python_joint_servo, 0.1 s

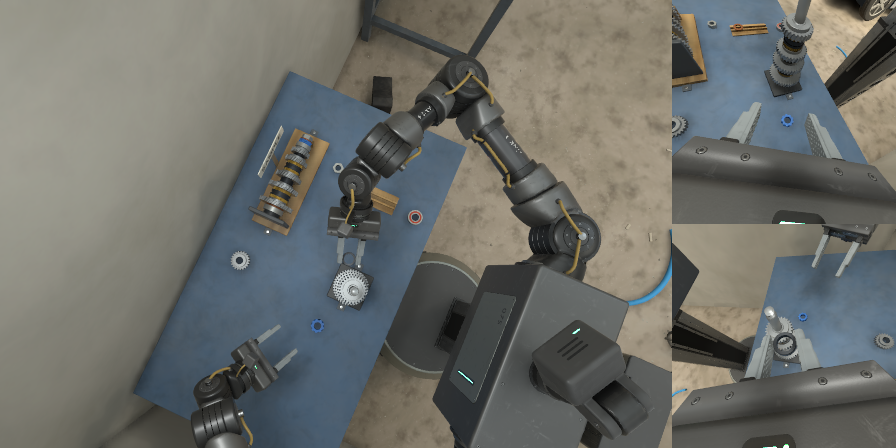R joints 91 36 -73 111 -59 30 -108, 450 -50 308, -23 73 -65, 95 31 0, 31. L joints 106 39 -123 87 -42 59 -145, 512 202 208, -38 -66 -64, -87 50 0, 62. Torso joints 712. Camera 467 -16 1231, 5 -10 -99, -91 -41 0
right.servo_j([1.580, 0.637, -1.275, 1.944, -1.032, 0.516, -1.889])
right.gripper.move(0.031)
left.servo_j([1.852, 0.683, -2.143, 1.524, -0.725, 1.034, -2.538])
left.gripper.move(0.062)
torso.move(0.712)

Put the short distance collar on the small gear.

right.servo_j([1.569, 0.544, -1.252, 2.009, -1.003, 0.437, -1.779])
right.gripper.move(0.015)
